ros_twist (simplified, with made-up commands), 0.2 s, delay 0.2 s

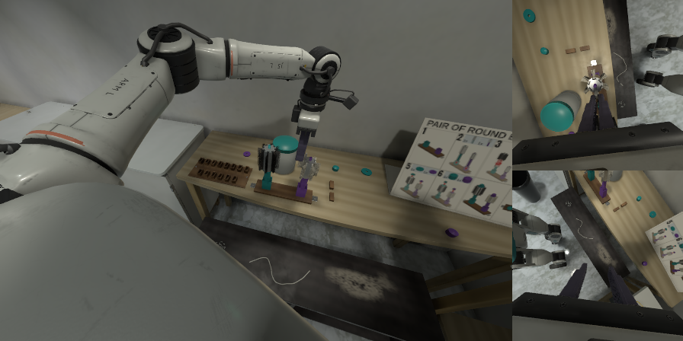R 443 -263 328, 9 28 -96, 95 -32 0, 51. L 559 201 203, 0 0 -100, -94 -35 0, 6. Base. Head 38 46. Camera 134 50 576, 55 43 -72, 61 -79 0

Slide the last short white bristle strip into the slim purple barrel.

right_twist: {linear: {x: 0.000, y: 0.000, z: 0.000}, angular: {x: 0.00, y: 0.00, z: 0.00}}
right_gripper: {position: 0.051}
left_twist: {linear: {x: -0.002, y: 0.004, z: -0.044}, angular: {x: 0.00, y: 0.00, z: 0.00}}
left_gripper: {position: 0.000}
cmd_vel: {linear: {x: 0.000, y: 0.000}, angular: {z: 0.00}}
head: {pan: 0.00, tilt: 0.00}
